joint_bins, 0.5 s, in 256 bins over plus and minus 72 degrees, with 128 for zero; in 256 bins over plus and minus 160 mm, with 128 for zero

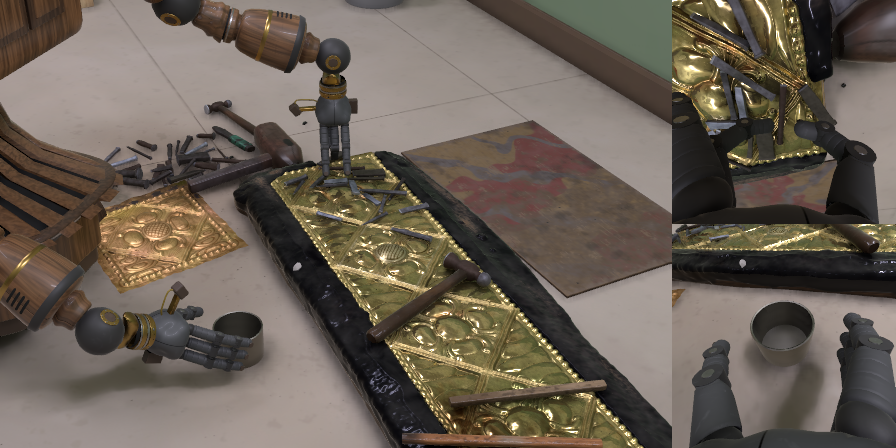R joints -3 -3 59 78 -48 -22, 461 -31 71, 47 75 -46, 85 -53 0, 126, tips 0 -75 145, 23 74 147, 0 74 147, -23 74 147. L joints 11 36 53 38 -72 -87, 445 584 111, 1 -1 -100, -42 91 -1, 20, tips 0 20 129, 23 -101 131, 0 -18 131, -23 -102 130. Torso joints 239. Camera 1115 -1171 1136, -30 79 -54, 94 35 0

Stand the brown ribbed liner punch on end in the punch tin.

144 125 95 141 133 107 194 128 141 128 128 111 128 128 111 128 128 111 128 135 123 112 124 136 122 40 128 128 128 128 127 127 128 128 128 128 128 128 128
